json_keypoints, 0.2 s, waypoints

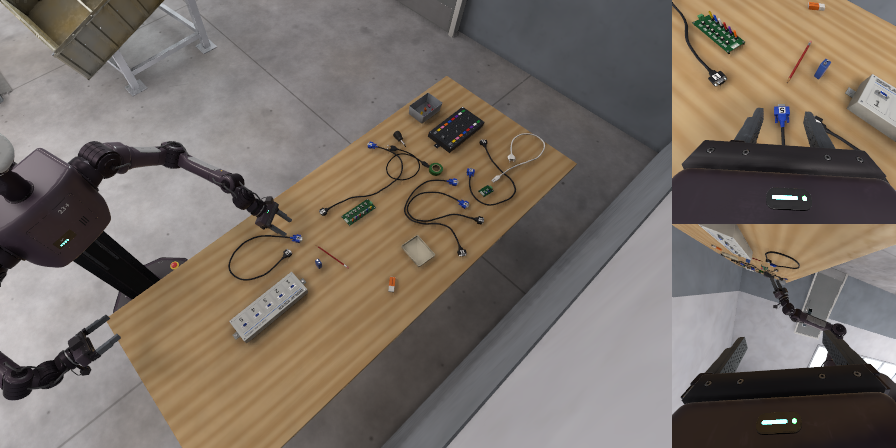R 344 -178 199, 23 97 -7, -91 19 -38, 110. L 583 479 93, 71 18 -68, 28 -96 4, 58. Base. Camera 1173 -44 1505, -26 40 -88, 85 52 -2
{"right": {"points": [316.4, -294.2, 207.8, 403.0, -189.9, 223.8, 285.2, -165.6, 174.4]}, "left": {"points": [497.5, 457.8, 174.8, 593.9, 441.6, 95.0, 572.0, 516.4, 91.5]}, "base": [0.0, 0.0, 0.000]}

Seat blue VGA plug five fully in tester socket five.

{"right": {"points": [316.1, -294.3, 207.5, 402.6, -190.0, 223.7, 284.9, -165.6, 174.2]}, "left": {"points": [526.4, 449.2, 152.2, 619.1, 444.1, 66.8, 589.9, 516.5, 66.4]}}
